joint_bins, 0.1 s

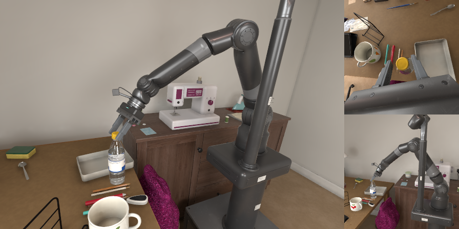R joints -101 29 -26 103 67 30 101, 108 684 213, -17 61 -78, 96 26 0, 48. Camera -538 784 516, 84 -43 -32, -43 -90 7

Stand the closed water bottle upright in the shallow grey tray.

128 128 128 128 128 128 128 19
